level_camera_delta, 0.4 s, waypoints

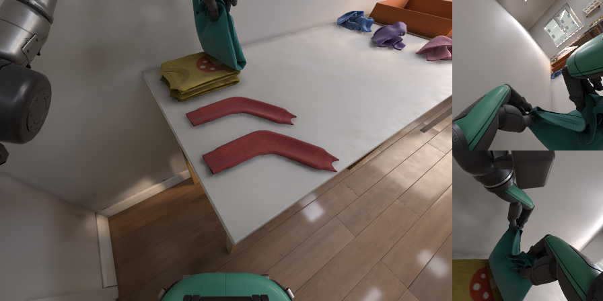R -24 100 476, 8 85 51, 14 -52 84, 3, tips 14 34 125, 22 53 126, 1 51 127, -13 47 122, -28 49 110. L -73 67 579, 42 81 41, -58 58 -57, 0, tips 16 -37 126, 22 -53 126, 1 -51 126, -12 -47 122, -28 -49 109. Base. Head 0 32. Camera 1084, 0 81 59, 100 0 0

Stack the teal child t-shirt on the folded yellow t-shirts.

R432566458514496497497t506540480i498480490m504487493r500500500l500501500 L396588438508501491500t504460479i497524489m503511494r500499500l500499500 B500500500
